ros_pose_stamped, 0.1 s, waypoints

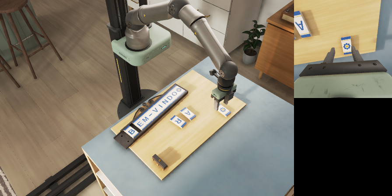R 698 -43 64, 0 0 -100, 12 99 0, 53. Base. Camera 1140 -812 1091, -53 40 -75, 66 74 -7
pose: {position: {x: 0.6975, y: -0.0432, z: 0.0643}, orientation: {x: -0.062, y: -0.998, z: 0.002, w: 0.001}}
gripper: {position: 0.0527}
base: {forward: 0.0000, left: 0.0000, turn_left: 0.000}

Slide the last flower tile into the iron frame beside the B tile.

pose: {position: {x: 0.7025, y: -0.0329, z: 0.0593}, orientation: {x: -0.034, y: -0.999, z: 0.002, w: 0.001}}
base: {forward: 0.0000, left: -0.0001, turn_left: 0.000}
